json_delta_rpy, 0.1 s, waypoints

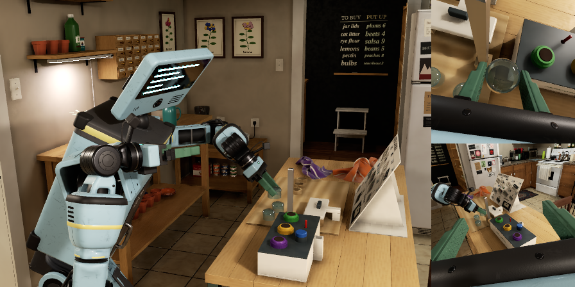R 294 -316 416, 72 69 -7, 69 -71 15, 110. L 543 141 149, 67 -14 -73, -21 -98 -1, 47. Base. Camera 475 -1387 703, -8 97 -24, 100 8 -2

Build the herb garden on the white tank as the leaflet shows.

{"right": {"position": {"x": -0.3, "y": 0.5, "z": 0.0}, "rotation": {"roll": 0.0, "pitch": 0.2, "yaw": 0.0}}, "left": {"position": {"x": 26.8, "y": -81.0, "z": -7.3}, "rotation": {"roll": -0.3, "pitch": 0.1, "yaw": -7.9}, "grip": 0.40}, "base": {"forward": -0.3, "left": -0.1, "turn_left": 0.0}}
